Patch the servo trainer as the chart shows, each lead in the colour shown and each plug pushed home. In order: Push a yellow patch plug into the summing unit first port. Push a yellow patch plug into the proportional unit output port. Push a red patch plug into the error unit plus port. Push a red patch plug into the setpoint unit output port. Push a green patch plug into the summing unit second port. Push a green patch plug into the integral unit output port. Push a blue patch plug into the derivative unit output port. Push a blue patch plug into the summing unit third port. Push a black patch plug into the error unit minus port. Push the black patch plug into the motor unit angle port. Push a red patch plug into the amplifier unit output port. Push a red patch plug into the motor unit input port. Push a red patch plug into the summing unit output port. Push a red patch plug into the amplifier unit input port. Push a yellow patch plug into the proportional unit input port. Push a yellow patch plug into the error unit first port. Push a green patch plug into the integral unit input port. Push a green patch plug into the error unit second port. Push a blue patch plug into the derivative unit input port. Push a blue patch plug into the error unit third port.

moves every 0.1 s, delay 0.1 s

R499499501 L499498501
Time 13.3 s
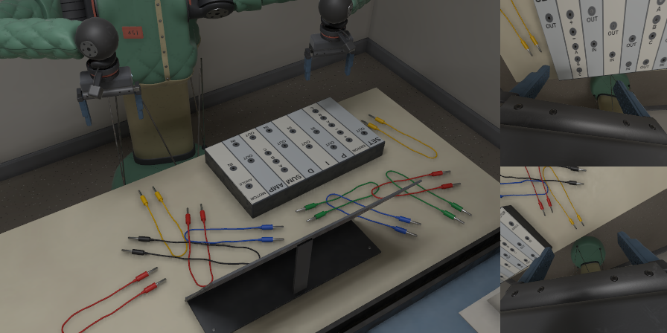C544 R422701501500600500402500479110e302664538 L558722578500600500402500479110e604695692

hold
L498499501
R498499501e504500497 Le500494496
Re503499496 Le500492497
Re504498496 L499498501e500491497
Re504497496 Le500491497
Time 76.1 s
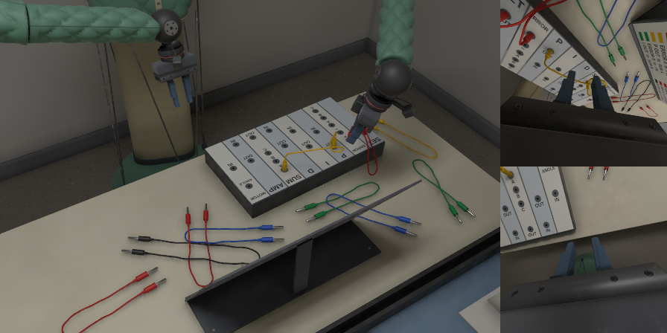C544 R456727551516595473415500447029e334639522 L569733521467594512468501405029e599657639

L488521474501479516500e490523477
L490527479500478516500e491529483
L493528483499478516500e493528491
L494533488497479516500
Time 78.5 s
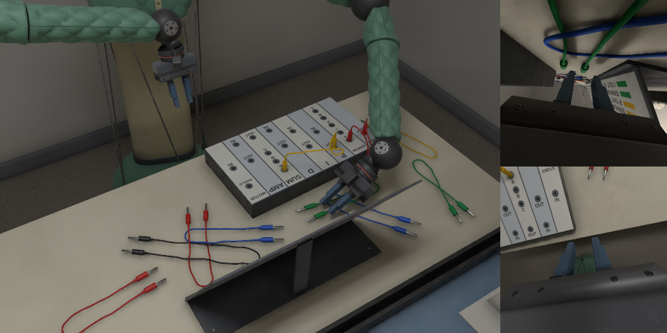C544 R456726551516595473415500447029e334639522 L554775498428557461548500412029e591691635

L493504498500499500500
L495502498500499500500
L497500499
L497499500
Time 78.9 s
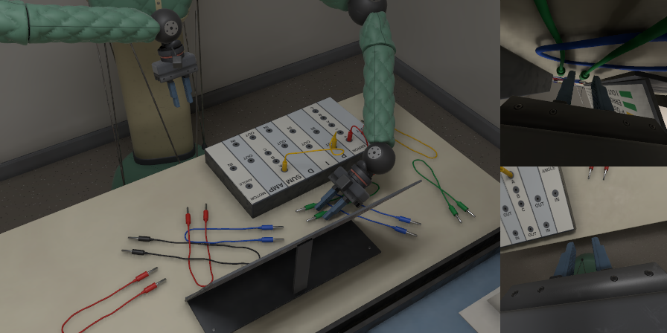C544 R456727551516595473415500447029e334639522 L550779496429557459550500414029e589694635

L498499501500500500471
hold
hold
hold
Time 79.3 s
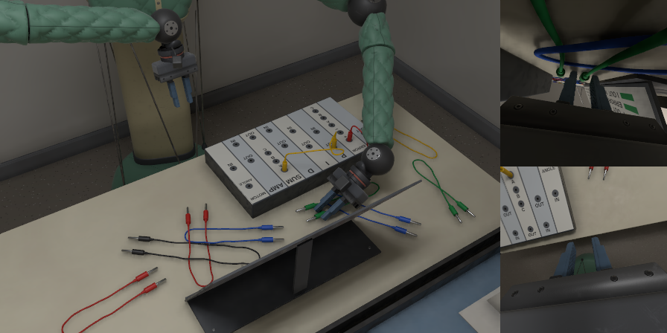C544 R456727551516595473415500447029e334639522 L550780496429557459550500414024e589694634

hold
hold
L499485501
L499472501500500499500
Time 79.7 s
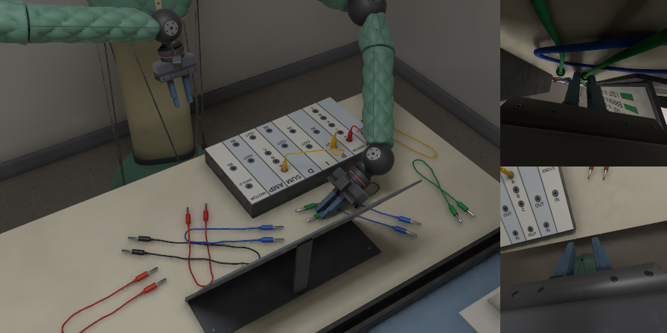C544 R456727551516595473415500447029e334639522 L550780496429557459550500414013e589694634

L499459501501501497500
L499451501502503496500e506474494
L499445501504505493500
L499440501506506489500
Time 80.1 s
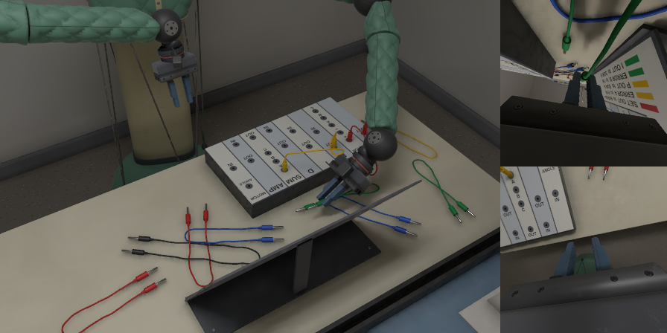C544 R456727551516595473415500447029e334639522 L550764496431560461549499413013e593685636

L499439501506507488500
L499438501506507488500e500465485
L499439502506507488500e498467483
L499438501505507488500e496470481
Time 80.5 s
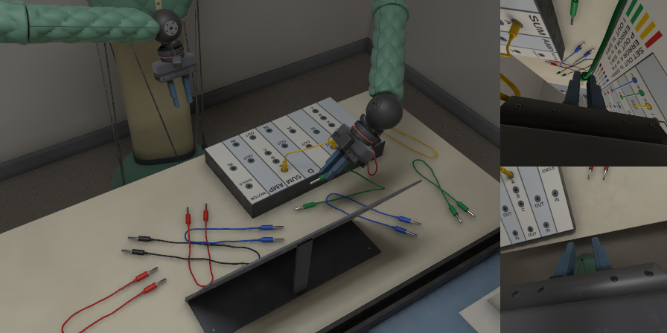C544 R456727551516595473415500447029e334639522 L550742496437572471541499409013e596668635

L499438501505507488500e495470482
L499439502505507488500
L499437501505507487500
L498438501504507487500
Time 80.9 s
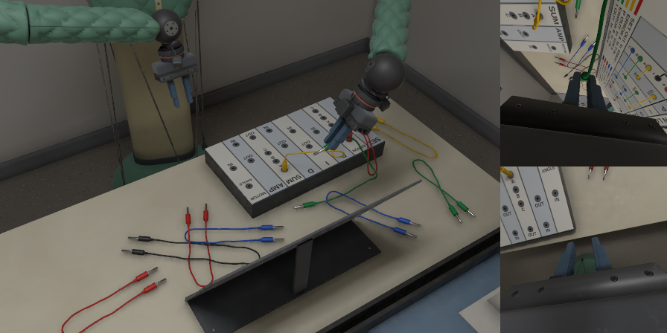C544 R456727551516595473415500447029e334639522 L550713496451586484531500405013e596654631

L498439502503507487500e490471479
L499440503503507488500e489469479
L498438505503507488500e488469479
L498441509503507487500
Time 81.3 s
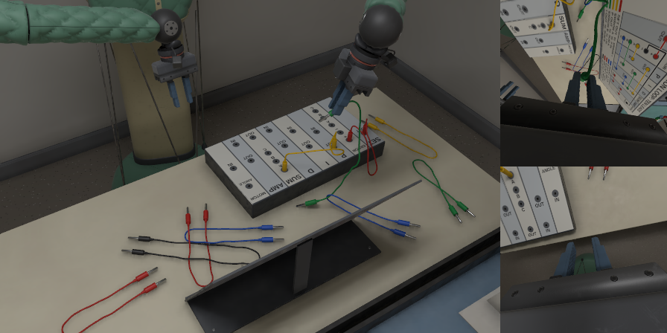C544 R456726551516595473415500447029e334639522 L550686497467594492521499402013e593640626

L499442515502507487500
L499443521502507487500
L499449531502507487500e497476504
L500455541502507487500e501478513
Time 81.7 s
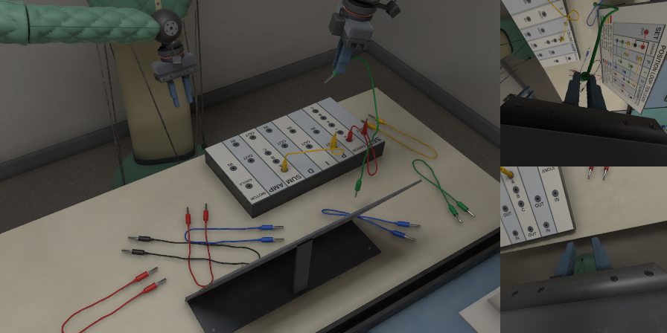C544 R456727551516595473415500447029e334639522 L551665501483598497512499401013e591628625

L501469550501506487500e507488523
L501482556501506487500e510496528
L501497558501507488500e512505532
L501507559501507487500e512509534
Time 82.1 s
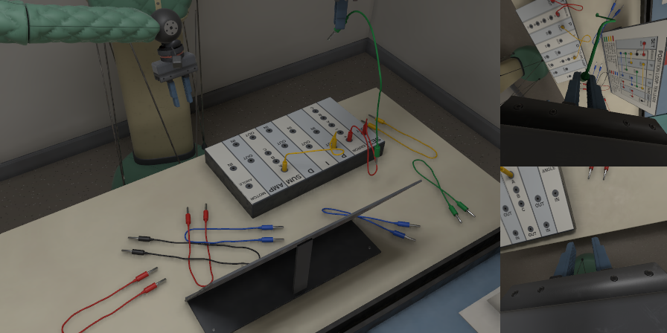C544 R456726551516595473415500447029e334639522 L551648523505600499501499400013e595621638

L500515556500507487500e512513535
L499520554500507488500e511515535
L498525553500506488500e510517535
L497529553499506487500e509519536
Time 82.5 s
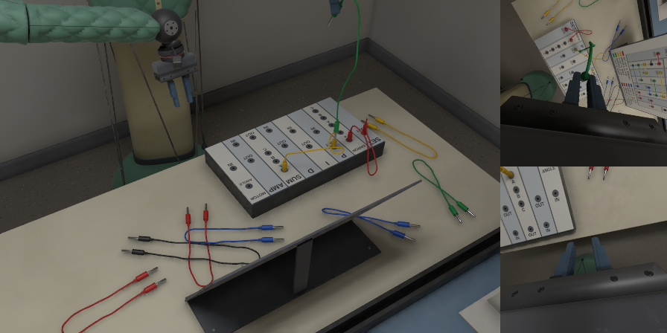C544 R456726551516595473415500447029e334639522 L553654548524597497490499401013e601626657

L494533548499507488500
L490539542499507488500
L486546529498506488500
L482549515497506488500
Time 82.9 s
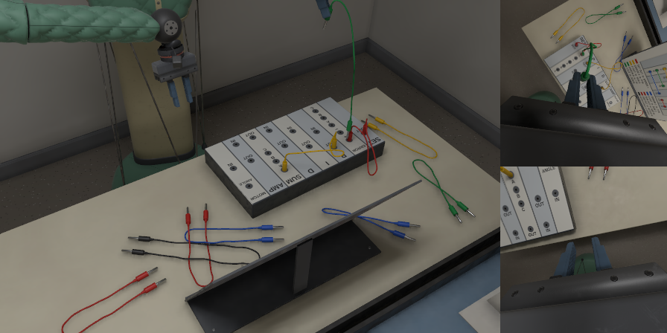C544 R456726551516595473415500447029e334639522 L551669569542590491479500402013e604635672

L478551500497506489500e498507476
L476548486498505491500e496503459
L475544476e493502449
L475543470e491504446
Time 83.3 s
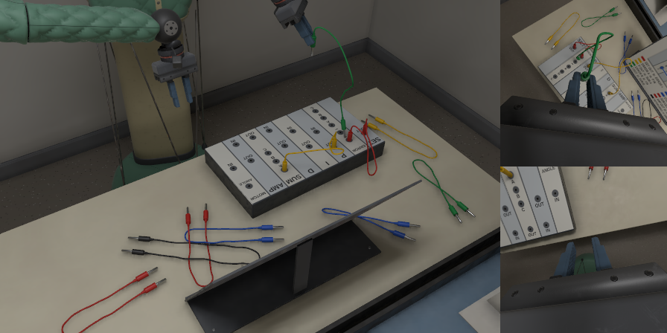C544 R456727551516595473415500447029e334639522 L544689571554582484472500404013e604639663

L476541467e488506445
L476540467e485508444
L476540467e483511445
L477540467e481514448
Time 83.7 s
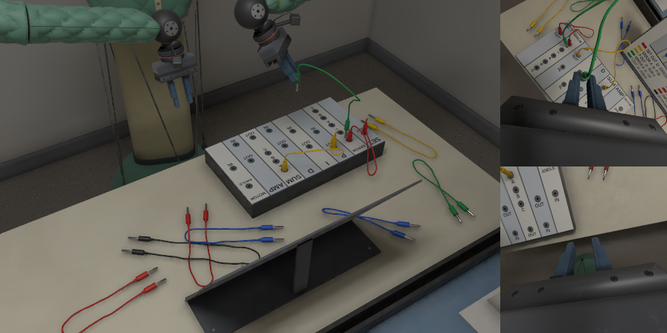C544 R456727551516595473415500447029e334639522 L532711555556581483471501404013e598641640

L478542468e479520451
L479543470e479522455
L484544477499501500500e482521463
L489543485e485521473
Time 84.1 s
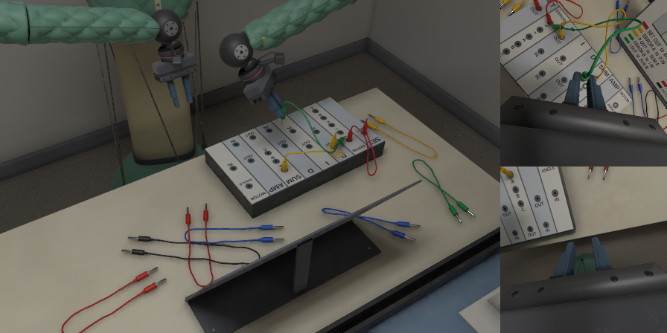C544 R456727551516595473415500447029e334639522 L523731540556581484471501404013e590648619

L494539494e489521482
L498533500
L499525501
L499516501
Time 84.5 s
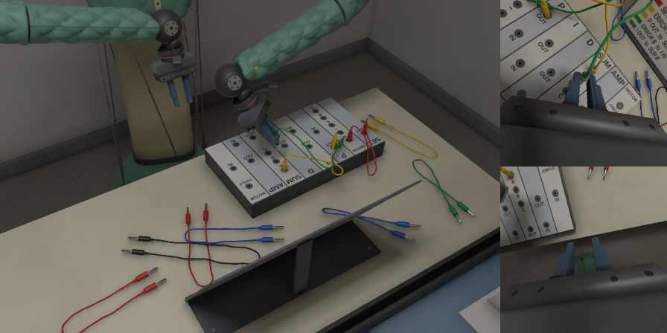C544 R456726551516595473415500447029e335639522 L520749536556581483470500405013e586656611

L499508500
hold
L499498501
hold
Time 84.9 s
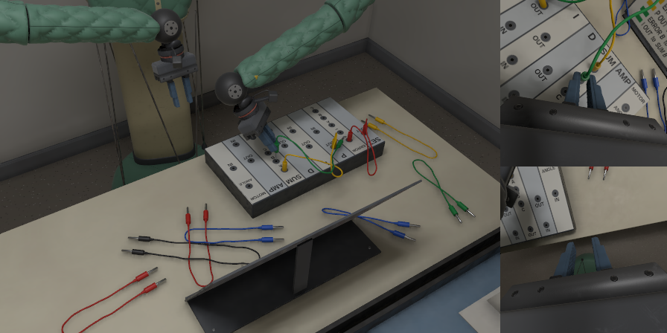C544 R456727551516595473415500447029e335639522 L520754536556581482470500405013e585659611

hold
hold
L499501501
L499503501
L499504501
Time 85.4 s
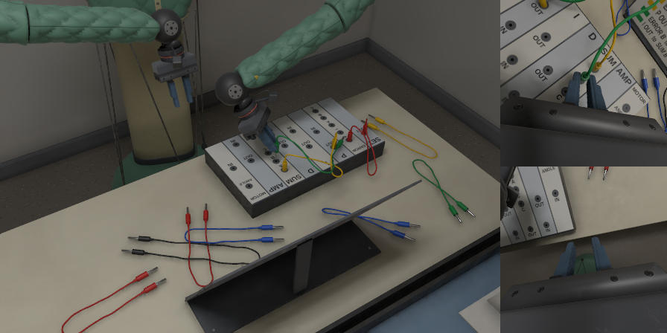C544 R456727551516595473415500447029e335639522 L520755536556581482470500405013e585659611

L499504501
L499505501e497502495
L499505501
L499503501
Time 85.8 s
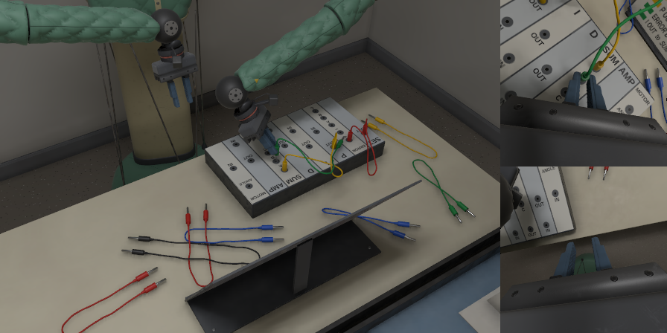C544 R456726551516595473415500447029e335639522 L521757536556581482470500405013e585660610

L499501501
hold
hold
L499503501
L499508501
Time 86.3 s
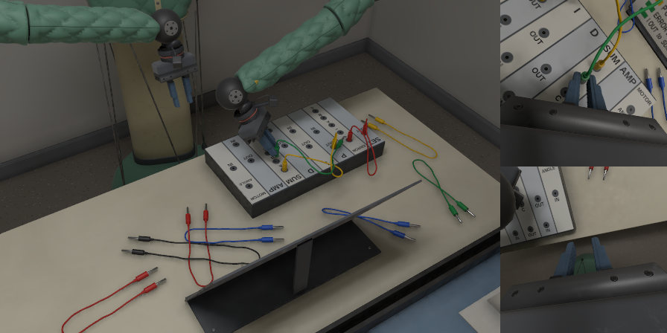C544 R456727551516595473415500447029e335639522 L521758536556581482470500405013e585660610

L499510501
L499510501
L499509501
L499511501
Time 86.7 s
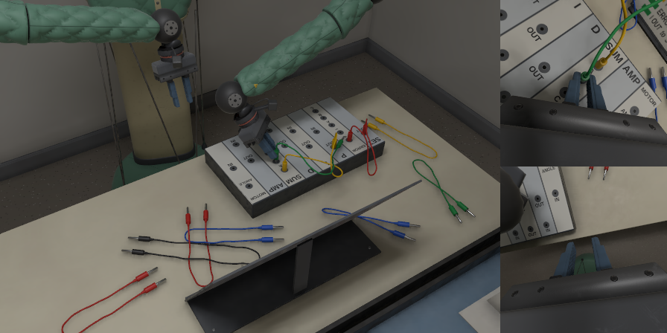C544 R456726551516595473415500447029e335639522 L520761536556581482470500405013e584663609

L500512501501500502500
L499509501e497504496
L499505501
hold
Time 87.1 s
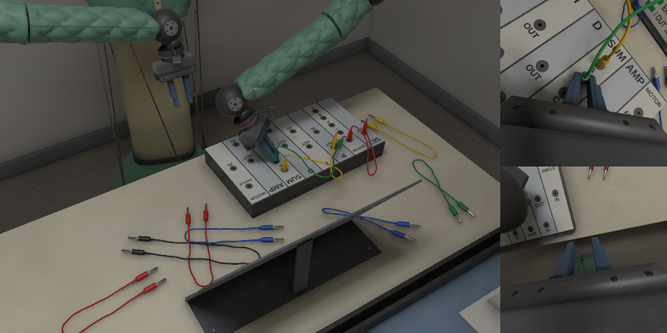C544 R456727551516595473415500447029e335639522 L521764536556581482470500405013e583664609

L499501501
L499498501
L499497501
hold
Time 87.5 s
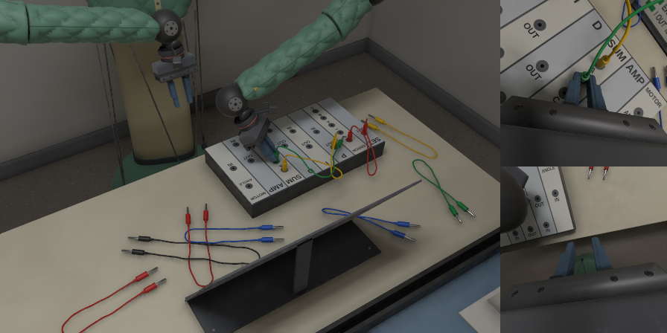C544 R456727551516595473415500447029e335639522 L521764536556581483470500405013e584663609

hold
L499497501500500500516
hold
hold
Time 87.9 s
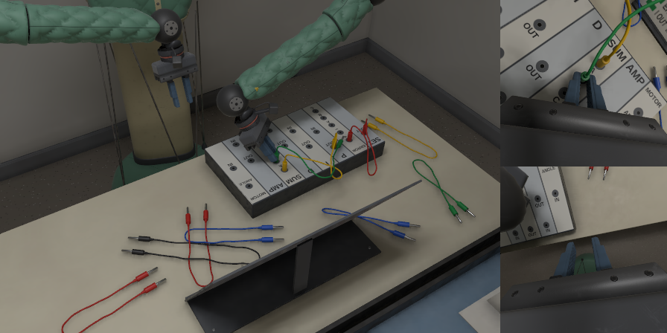C544 R456726551516595473415500447029e334639522 L521764536555582483470500405013e584663609

hold
hold
hold
hold
R488499500506500503500 L493486503499500499493
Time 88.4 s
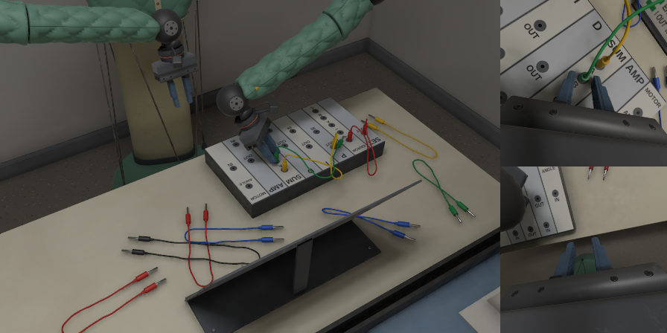C544 R456727551516595473415500447029e335639522 L521764536555582483470500405029e584663609

R477499499511500507500 L488471504e498490495
R474499499511500506500 L485459505501501500500e498482495
R477499500509500505500 L485453505504503500500e499478496
R486499500 L489454505510508501500
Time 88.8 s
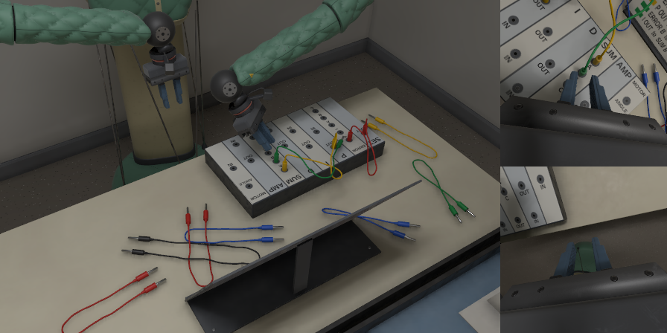C544 R447727550509599487415501447029e328638523 L516751538555581483469501405022e584658609

L496460504516514502500
R500499501 L507468506519518504500
L517474508518518505500
L524480510517519505500e513484525
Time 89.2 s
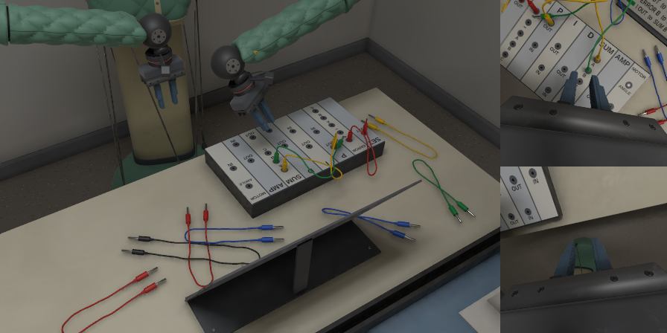C544 R445727550507599489415500447029e325638523 L516735540549587491448520417022e587648613

L528486512517520506500e514489529
L530491511515520507500e515494532
R498499501 L532494511514520507500e515497533
L534496511513521508500e514499534
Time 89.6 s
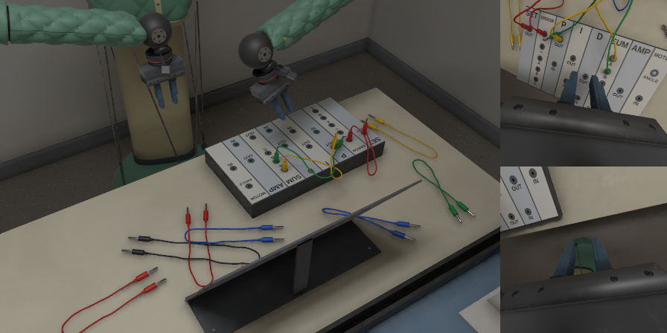C544 R445726550507599489415500447029e325638524 L530730544538592499424531443022e594643627

L534499511511522509500e511502532
L534499511509522509500
L534499512508523510500
L535500512507524510500
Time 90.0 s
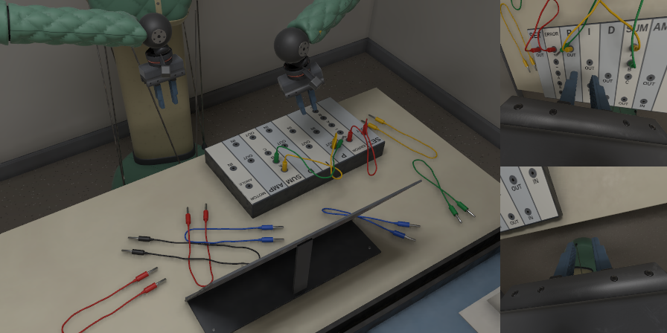C544 R445727550507599489415500447029e325638523 L543730548527596503408527472022e600643645

L534501511505524510500
L534504511503524510500
L533508511501524510500e504505528
L530516510499524509500
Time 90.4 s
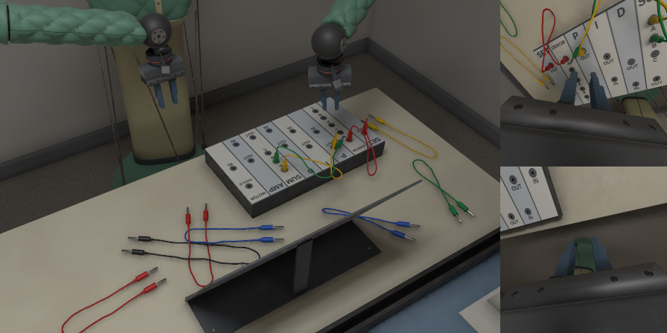C544 R445727550507599489415500447029e324638524 L559731553513599504401513509022e604646662

L523523509498522508500
L514527507499515506500
L506524503499507503500
L501514501499503501500
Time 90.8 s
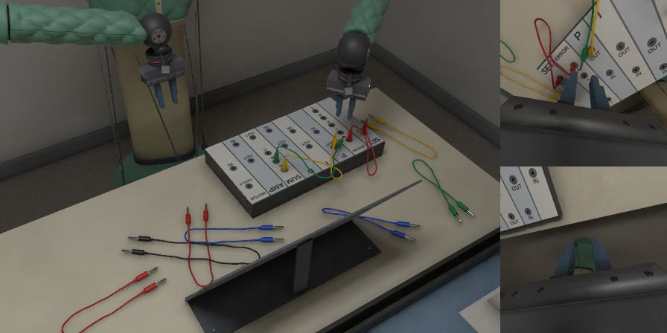C544 R445727550507599489415500447029e324639524 L570743556500600500408500540022e605649672

hold
L498498501500500499500
hold
L499500501
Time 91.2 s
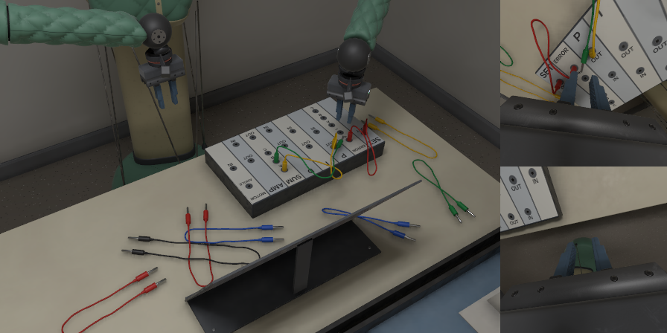C544 R445727550507599489415500447029e324639524 L570745556500600500409500541022e605650672

L499510499
L498521498500499500500
L498528498500498500500e498504479
L498530499500498500500e498503479
